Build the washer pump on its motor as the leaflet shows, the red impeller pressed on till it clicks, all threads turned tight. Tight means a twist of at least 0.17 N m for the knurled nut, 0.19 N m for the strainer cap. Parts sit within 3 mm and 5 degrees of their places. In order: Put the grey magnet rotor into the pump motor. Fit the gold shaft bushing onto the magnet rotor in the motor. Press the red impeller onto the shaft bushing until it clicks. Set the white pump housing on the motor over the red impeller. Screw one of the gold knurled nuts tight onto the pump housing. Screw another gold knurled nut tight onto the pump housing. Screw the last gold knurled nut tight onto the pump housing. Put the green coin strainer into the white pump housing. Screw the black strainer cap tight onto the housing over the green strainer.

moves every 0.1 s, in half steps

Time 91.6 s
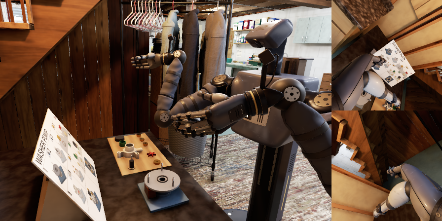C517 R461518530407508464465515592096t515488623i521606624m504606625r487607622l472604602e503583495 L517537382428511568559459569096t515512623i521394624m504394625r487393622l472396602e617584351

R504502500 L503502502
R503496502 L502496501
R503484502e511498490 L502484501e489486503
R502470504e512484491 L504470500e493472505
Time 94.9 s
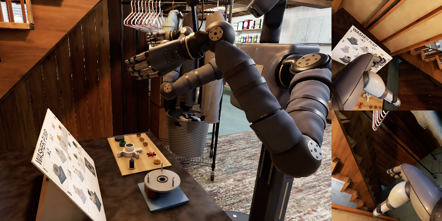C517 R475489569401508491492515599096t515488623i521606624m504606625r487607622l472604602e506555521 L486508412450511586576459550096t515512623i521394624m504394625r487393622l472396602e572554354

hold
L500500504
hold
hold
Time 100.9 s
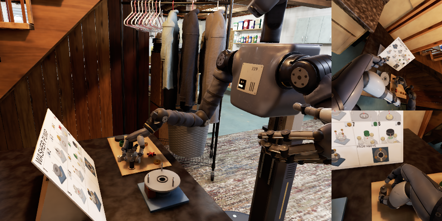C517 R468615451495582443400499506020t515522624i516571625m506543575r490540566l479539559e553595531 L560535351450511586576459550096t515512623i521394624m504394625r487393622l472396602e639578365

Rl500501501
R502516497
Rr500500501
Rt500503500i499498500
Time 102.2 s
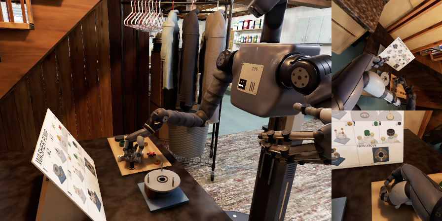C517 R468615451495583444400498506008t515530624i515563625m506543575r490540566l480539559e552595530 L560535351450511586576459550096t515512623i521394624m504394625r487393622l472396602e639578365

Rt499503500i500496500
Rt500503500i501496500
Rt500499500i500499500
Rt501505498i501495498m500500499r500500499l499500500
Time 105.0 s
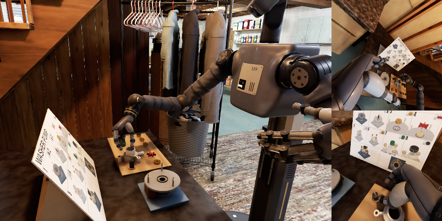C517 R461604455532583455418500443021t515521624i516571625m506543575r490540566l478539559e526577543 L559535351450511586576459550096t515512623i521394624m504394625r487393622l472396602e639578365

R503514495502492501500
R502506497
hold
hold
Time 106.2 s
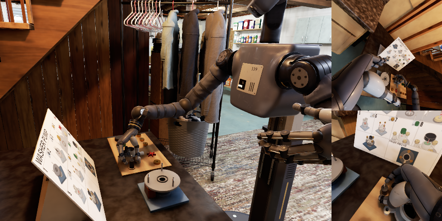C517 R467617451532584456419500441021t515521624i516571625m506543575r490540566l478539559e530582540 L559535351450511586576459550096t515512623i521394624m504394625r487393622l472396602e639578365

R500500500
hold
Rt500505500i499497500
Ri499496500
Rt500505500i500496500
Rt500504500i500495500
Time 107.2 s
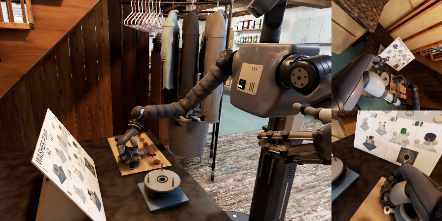C517 R467617451532584456419500441008t515530624i515563626m506543574r490540566l478539559e530582540 L559535351450511586576459550096t515512623i521394624m504394625r487393622l472396602e639578365

Rt500501500i500498500
Rt500506498i500494498m500500499r500500499l501500499
Rt501511496i501489496m500500497r500500497l501500497
Rt501514495i502486495
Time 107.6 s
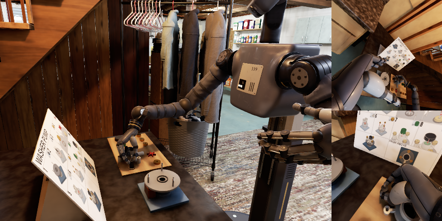C517 R467617451532584456419500441006t515531624i515561625m506543573r490540565l479539558e530582540 L559535351450511586576459550096t515512623i521394624m504394625r487393622l472396602e639578365

R500496500m500500497r500500497l501500497
R504478498t501514496m500500497r500500497l501500498
R507460492m500500497l500500498
R523446472t502514496m500500497r500500497l500500498
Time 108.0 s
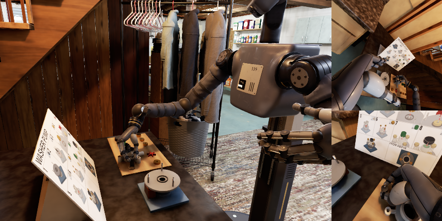C517 R468612450532584456419500441006t515532624i515561625m506544570r491540561l479539555e530581541 L559535351450511586576459550096t515512623i521394624m504394625r487393622l472396602e639578365

R543442451
R560448433m500500497r499500497l500501498
R568456424
R573462420m500500497r500501498l500501498
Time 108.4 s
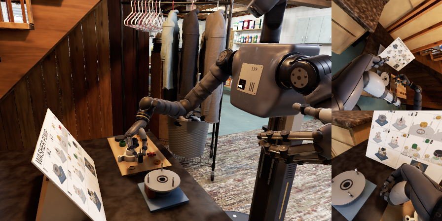C517 R480601436532584456419500441006t515532624i515561625m507544566r490540558l479540553e529583535 L559535351450511586576459550096t515512623i521394624m504394625r487393622l472396602e639578365

R572468421
R568476424m500501497r500501499l500501499
R562484430
R551502442e499500469
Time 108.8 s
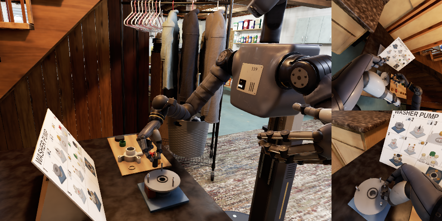C517 R495596419532584456419500441006t515532624i515561625m507545563r490541557l478541551e532585523 L559535351450511586576459550096t515512623i521394624m504394625r487393622l472396602e639578365

R539520458r500501499e496498486
R519528479e503504495
R506528494e509506501
R502516501r499501499
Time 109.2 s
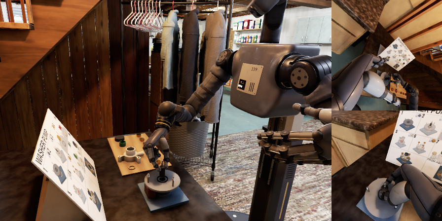C517 R500601413532584456419500441006t515532624i515561625m507545563r490542556l478541551e532586521 L559535351450511586576459550096t515512623i521394624m504394625r487393622l472396602e639578365

hold
hold
hold
R500502500
R501506498
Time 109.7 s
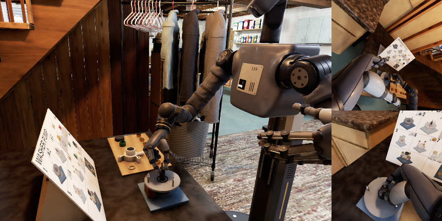C517 R500602413532584456419500441006t515532624i515561625m507545563r489542556l478541551e532586521 L559535351450511586576459550096t515512623i521394624m504394625r487393622l472396602e639578365

R501508498
R501510498
R500510500
R500510500
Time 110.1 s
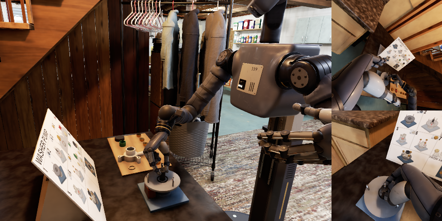C517 R500604413532584456419500441006t515532624i515561625m507545563r489542556l478541551e533586521 L559535351450511586576459550096t515512623i521394624m504394625r487393622l472396602e639578365

R500510500
R500510500
R499510502
R499510502
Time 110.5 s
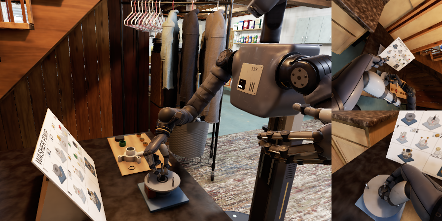C517 R500607413532584456419500441006t515532624i515561625m507545563r489542556l478541551e534587522 L559535351450511586576459550096t515512623i521394624m504394625r487393622l472396602e639578365

R500510500
R500510500
R502508501
hold
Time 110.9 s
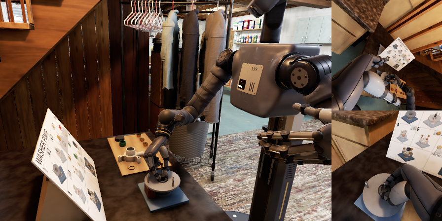C517 R500608413532584456419500441006t515532624i515561625m507545563r489542556l478541551e534587522 L559535351450511586576459550096t515512623i521394624m504394625r487393622l472396602e639578365

hold
Rt501510498i501489497
Rt500503499i500496499
Rt500499500i500501500
Rt500497500i500502500
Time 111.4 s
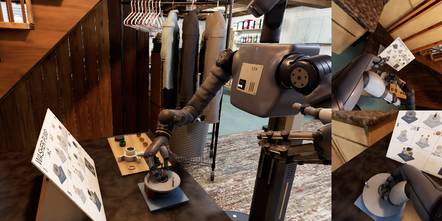C517 R500608413532584456419500441007t516532624i515562626m507545563r489542556l478541551e534587522 L559535351450511586576459550096t515512623i521394624m504394625r487393622l472396602e639578365

R500502500t500496500i500503500
Rt500495500i500504500
hold
Ri499505500
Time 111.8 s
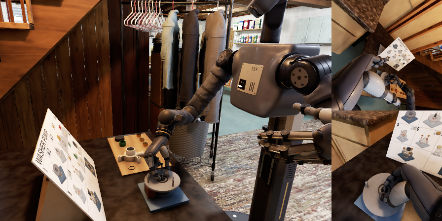C517 R500609413532584456419500441012t516527624i516563625m507545563r489542556l478541551e534587522 L560535351450511586576459550096t515512623i521394624m504394625r487393622l472396602e639578365

Ri499505500
Rt500501500i499506501
Ri499506501
Ri499507501
R498498499
R498490499i499507501
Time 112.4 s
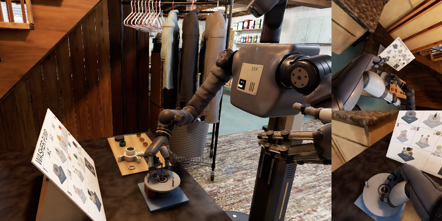C517 R500608413532584456419500441015t516527624i515570625m507545563r489542556l478541551e534587522 L560535351450511586576459550096t515512623i521394624m504394625r487393622l472396602e639578365

R498480499t500499500m500500502r500499501l500499501
R500464500i500498500m500499506r501497503l500499504
R502454501t499498500m500498507r500498506l500499503
R500454500m500499507l501499506e473482503
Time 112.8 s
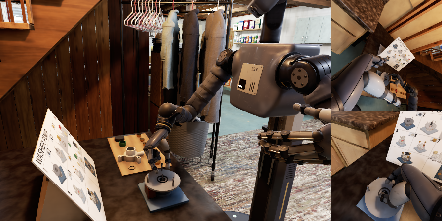C517 R500600413532584456419500441015t515526624i515569625m507543569r490540560l478540554e532586521 L560535351450511586576459550096t515512623i521394624m504394625r487393622l472396602e639578365

R500462500m500500505r500500503l501499504e464474509
R500476500r500500502l501499504e474482508
R500492500m500500502r500500502
Rm500500502r500500502
Rr500500502
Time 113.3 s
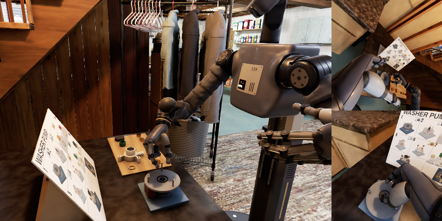C517 R500596413532584456419500441015t515525624i515569625m507543574r490540564l479539559e527582522 L559535351450511586576459550096t515512623i521394624m504394625r487393622l472396602e639578365

hold
Rt500496501i500505501r500500501
Rt500485502i500517502
Rt500475502i500529500
Rt501471499i501529497
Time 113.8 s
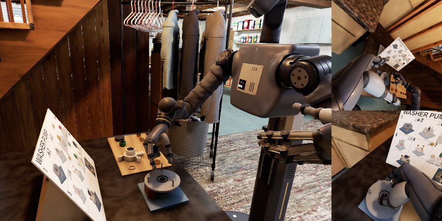C517 R500596413532584456419500441039t515511626i514587627m507543574r490540565l479539559e527582522 L559535351450511586576459550096t515512623i521394624m504394625r487393622l472396602e639578365

Rt501477497i501519497
Rt500487497
hold
hold
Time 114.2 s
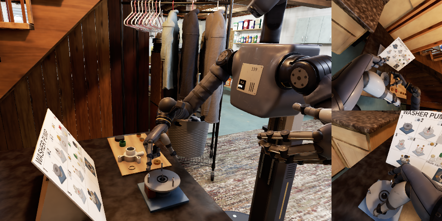C517 R500596413532584456419500441069t515489623i515604624m507543574r490540565l479539559e527582522 L559535351450511586576459550096t515512623i521394624m504394625r487393622l472396602e639578365

hold
hold
R496506519500496500500t500509501i500495501
R494512538502492501500t500515501i500488501
R491520559501488503500t500515498i500488500r500500501
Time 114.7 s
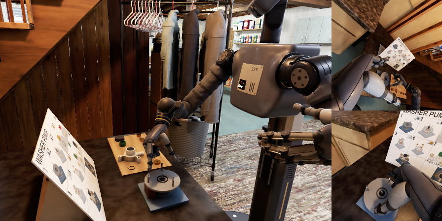C517 R500598417533584457421500439058t515497624i515597626m507543574r490540565l479539559e527582526 L559535350450511586576459550096t515512623i521394624m504394625r487393622l472396602e639578365

R489526577502484504500t500511493
R487530590507484504500t500512485i499491488
R487530594509482508500t500510485i500488482
R487534597514482513500t500505491i501490484
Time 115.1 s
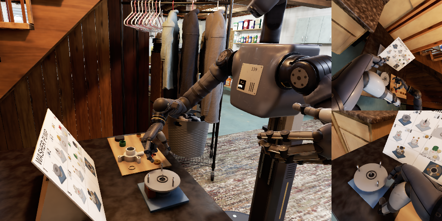C517 R497604436534587465429500430033t516514611i515580615m507543574r490540566l479539559e528579543 L559535351450511586576459550096t515512623i521394624m504394625r487393622l472396602e639578365

R488534595517482519500t501504496i501498493
R490536584521480524500t500501500i500501501
R492536572523482528500t500505499i500497499m500500499r500501499l500500499
R495538555524484530500t500502499i500499499m499500500r500501500l500500501
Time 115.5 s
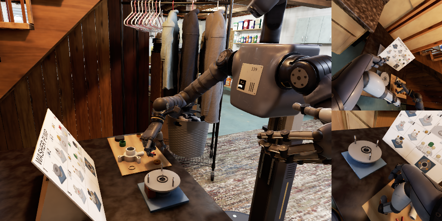C517 R495611454524595481438499421029t516517608i516578609m507543574r490540566l479539559e529574557 L559535351450511586576459550096t515512623i521394624m504394625r487393622l472396602e639578365

R500538539522484529500t500504498i500497498m500500499r500500499l500500499
R502534520519486527500t500499499i500501500m500500501r500500501l500500501
R501526505515490522500t500498500
R503514499508494514500
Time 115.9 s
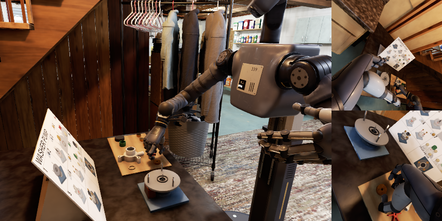C517 R494620462502600499448500415026t516519606i516576607m506543574r490540566l478539560e531574559 L559535351450511586576459550096t515512623i521394624m504394625r487393622l472396602e639578365

hold
R500500500
hold
hold
R500504500
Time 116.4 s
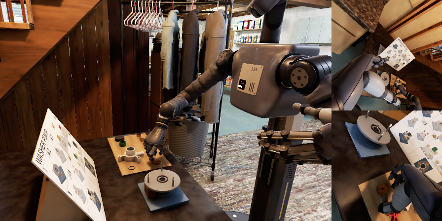C517 R494620462500600500449500414027t516518607i516577607m506543575r490540567l478539560e531574559 L559535351450511586576459550096t515512623i521394624m504394625r487393622l472396602e639578365

R500508500
R500510500
R500510500
R500510500
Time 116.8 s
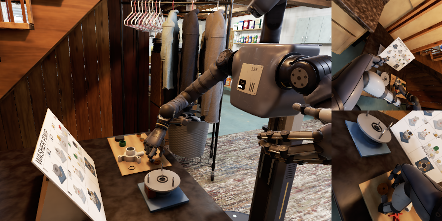C517 R494622462500600500449500414027t516518607i516577607m506543575r490540567l478539560e531575559 L559535351450511586576459550096t515512623i521394624m504394625r487393622l472396602e639578365

R500510500
R500510500
R500510500
R500510500
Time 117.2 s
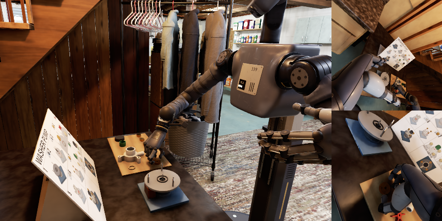C517 R494624462500600500449500414027t516518607i516577607m506543575r490540567l478539560e532575559 L559535351450511586576459550096t515512623i521394624m504394625r487393622l472396602e639578365

R500510500
R500510500
R500510500
R502510501
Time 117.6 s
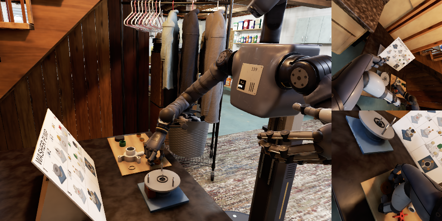C517 R494626461500600500449500414027t516518607i516577607m506543575r490540567l478539560e532576558 L559535351450511586576459550096t515512623i521394624m504394625r487393622l472396602e639578365

R502510501
R500500500
hold
hold
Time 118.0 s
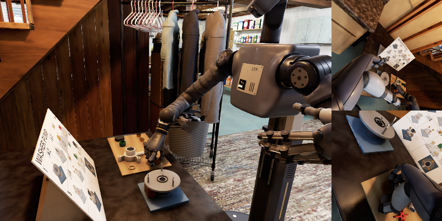C517 R494627461500600500449500414027t516518606i516577607m506543575r490540567l478539560e533576558 L559535351450511586576459550096t515512623i521394624m504394625r487393622l472396602e639578365

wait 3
Rt500502500i500498500
Rt501505500i501495500
hold
R501500503i501495500
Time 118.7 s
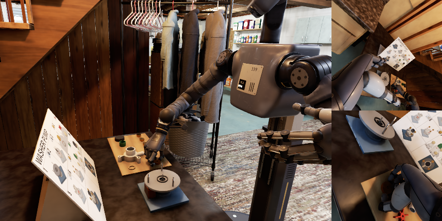C517 R494627461500600500449500414023t516520607i517573607m506543575r490540567l478539560e533576558 L559535351450511586576459550096t515512623i521394624m504394625r487393622l472396602e639578365

Rt500502500i500495500
R500500500
Rt499496500i500495501
Ri501495500
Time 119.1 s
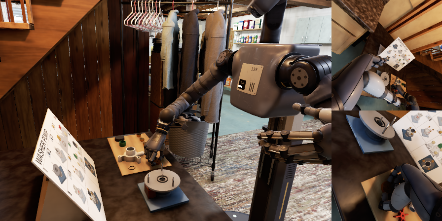C517 R494627462500600500449500414018t516522607i517568608m506543575r490540567l478539560e533576558 L559535351450511586576459550096t515512623i521394624m504394625r487393622l472396602e639578365

Rt500501500i500499500r500500499
Rt501506499i500499499m500500498r500500498l501500498
Rt501508498i500497498m500500497r500500497l501500497
Ri501495497m500500497r500500497
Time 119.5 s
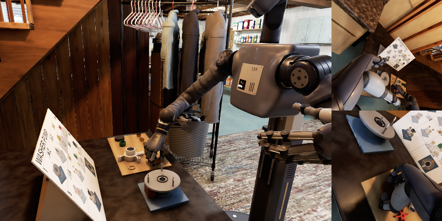C517 R494627462500600500449500414016t517523606i517566607m506543574r490540565l479539559e533576558 L559535351450511586576459550096t515512623i521394624m504394625r487393622l472396602e639578365

R500498500t500506499i501493498m500500497r500500497l501500497
R500484500m500500497r500500497
R501464498m500500497r500500497l501500498
R502442485t500505498i501493497m500500497r500500497l500500498
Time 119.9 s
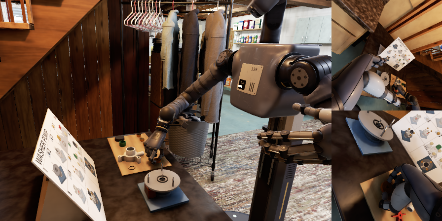C517 R494623461500600500449500414015t517525607i517566608m506543569r490540561l480539555e532575559 L559535351450511586576459550096t515512623i521394624m504394625r487393622l472396602e639578365

R504426465
R508426440m500500497r500501497l500500498
R510432420
R514442409m500500497l500501498
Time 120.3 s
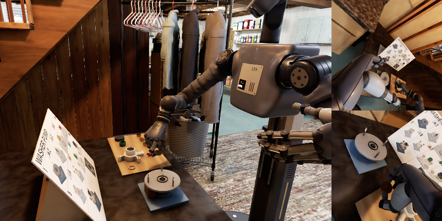C517 R495608449500600499449499414015t517525607i517566608m506543566r490541558l479539553e525575547 L559535351450511586576459550096t515512623i521394624m504394625r487393622l472396602e639578365

R514452404
R514458401m500501498r499501499l500501499
R515462400
R514478404
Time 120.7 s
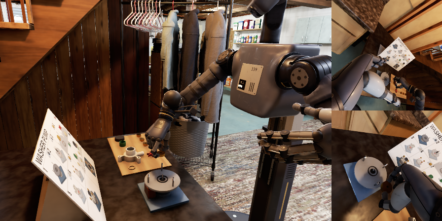C517 R498599431500600500449500414015t517525607i517566608m506544563r490541557l479540552e519575525 L559535351450511586576459550096t515512623i521394624m504394625r487393622l472396602e639578365

R512496412500500500500t499504498m500501499r500501499l500501499
R510518436
R505536464
R501542487
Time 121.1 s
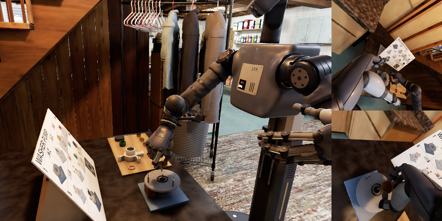C517 R500602413500600500449501414016t517525607i517567608m506545562r490542556l478541551e520575511 L559535350450511586576459550096t515512623i521394624m504394625r487393622l472396602e639578365

R499534497
R500520500
R502508501
hold
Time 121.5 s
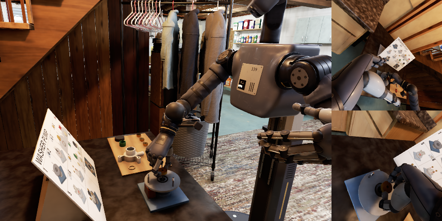C517 R500607413500600500449500414016t517525607i517567608m506545562r490542556l478541551e522577511 L559535351450511586576459550096t515512623i521394624m504394625r487393622l472396602e639578365

hold
hold
R500502500
R498504499e495496501
R498508499
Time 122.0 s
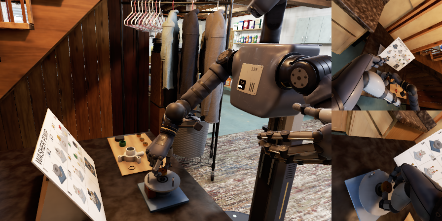C517 R500607413500600500449500414016t517525607i517567608m506545562r490542556l478541551e522576512 L559535351450511586576459550096t515512623i521394624m504394625r487393622l472396602e639578365

R497510501
R499510502
R500510500
R500510500
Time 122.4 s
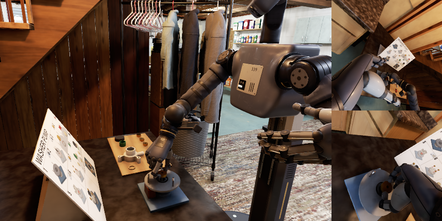C517 R500609413500600500449500414016t517525607i517567608m506545562r490542556l478541551e522577512 L559535351450511586576459550096t515512623i521394624m504394625r487393622l472396602e639578364

R500510500
R500510500
R502510501
R502510501
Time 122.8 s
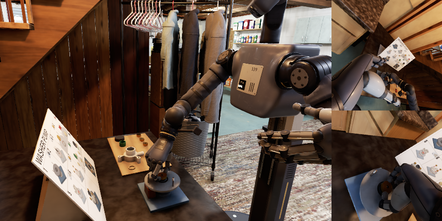C517 R500611412500600500449500414016t517525607i517567608m506545562r490542556l478541551e523577512 L559535351450511586576459550096t515512623i521394624m504394625r487393622l472396602e639578364

R499514502
hold
R500504500t498504499r500501500l500501500
hold
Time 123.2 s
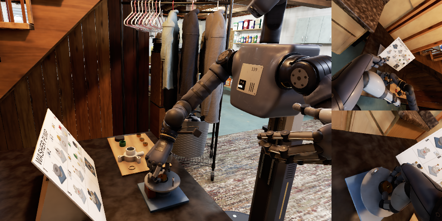C517 R500613412500600500449500414015t516525607i517567608m506545562r490543556l478541551e523578512 L559535351450511586576459550096t515512623i521394624m504394625r487393622l472396602e639578364

hold
Rt499503498i501493497
Rt500501499i500497499
Rt500499500i500501500
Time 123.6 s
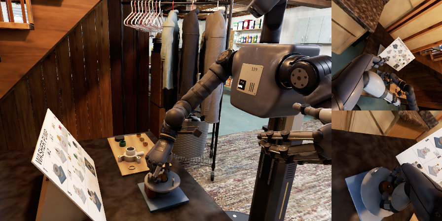C517 R500613412500600500449500414015t515525607i517567608m506545562r490543556l478542551e523578512 L559535351450511586576459550096t515512623i521394624m504394625r487393622l472396602e639578364

Rt500498500i500502500
Rt500496500i500503500
Rt500496500i500504500
Rt500494500i499507500m500499504r500498503l500499501
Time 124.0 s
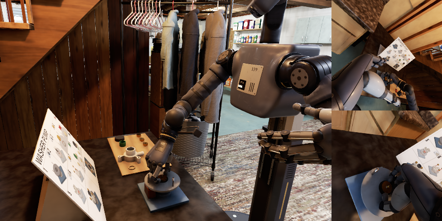C517 R500613412500600500449500414020t515522606i517570607m506545562r490543556l478542551e523578512 L559535351450511586576459550096t515512623i521394624m504394625r487393622l472396602e639578364

Rm500498507r500499503l501498505
Rt501496500i499502500m500499508r500498506l501497505
Rt501500500m500500506r500500504l501499505
Rt501502500m500500505r500500502l500500503
